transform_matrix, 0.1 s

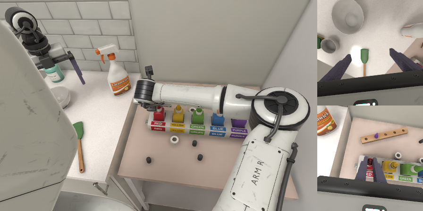R 567 -103 996, 56 -1 -83, -2 -100 0, 17. L 537 261 1098, 0 0 -100, 64 -77 0, 128. Base. Camera 98 -192 1538, 64 12 -76, 12 -99 -6
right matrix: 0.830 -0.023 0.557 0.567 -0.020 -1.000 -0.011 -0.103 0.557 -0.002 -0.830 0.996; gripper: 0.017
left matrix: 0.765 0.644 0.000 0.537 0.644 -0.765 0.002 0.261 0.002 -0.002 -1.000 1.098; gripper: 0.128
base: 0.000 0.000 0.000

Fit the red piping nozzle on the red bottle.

right matrix: 0.830 -0.022 0.558 0.567 -0.020 -1.000 -0.010 -0.103 0.558 -0.003 -0.830 0.994; gripper: 0.034
left matrix: 0.765 0.644 0.000 0.537 0.644 -0.765 0.002 0.262 0.002 -0.002 -1.000 1.098
